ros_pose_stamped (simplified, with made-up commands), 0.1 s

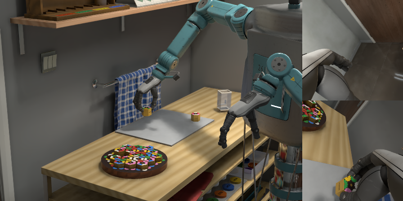R 302 -569 104, 0 -1 -100, 100 -9 0, 32, tips 15 24 124, 22 70 125, 4 71 125. L 412 216 258, 0 0 -100, -100 0 0, 96, tips 15 12 123, 21 -106 124, 4 -106 125. Base. Camera 1230 1255 767, -44 -85 -29, -89 46 0
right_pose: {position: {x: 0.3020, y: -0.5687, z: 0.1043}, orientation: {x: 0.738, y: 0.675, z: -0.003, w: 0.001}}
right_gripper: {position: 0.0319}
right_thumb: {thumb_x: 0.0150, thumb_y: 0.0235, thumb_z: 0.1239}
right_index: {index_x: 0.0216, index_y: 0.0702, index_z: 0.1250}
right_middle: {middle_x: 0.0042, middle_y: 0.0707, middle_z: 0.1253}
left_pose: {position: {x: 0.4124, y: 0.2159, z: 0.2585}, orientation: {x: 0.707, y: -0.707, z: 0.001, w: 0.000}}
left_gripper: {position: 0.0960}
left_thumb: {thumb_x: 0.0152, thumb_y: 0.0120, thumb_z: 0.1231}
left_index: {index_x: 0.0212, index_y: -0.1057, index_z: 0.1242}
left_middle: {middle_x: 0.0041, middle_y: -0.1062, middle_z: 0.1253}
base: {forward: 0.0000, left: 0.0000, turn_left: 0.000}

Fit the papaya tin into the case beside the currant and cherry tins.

right_pose: {position: {x: 0.3093, y: -0.5581, z: 0.1053}, orientation: {x: 0.750, y: 0.662, z: 0.000, w: -0.002}}
right_gripper: {position: 0.0173}
right_thumb: {thumb_x: 0.0163, thumb_y: 0.0424, thumb_z: 0.1192}
right_index: {index_x: 0.0211, index_y: 0.0588, index_z: 0.1223}
right_middle: {middle_x: 0.0043, middle_y: 0.0646, middle_z: 0.1237}
left_pose: {position: {x: 0.4126, y: 0.2158, z: 0.2582}, orientation: {x: 0.707, y: -0.707, z: 0.000, w: 0.000}}
base: {forward: 0.0000, left: -0.0001, turn_left: 0.000}
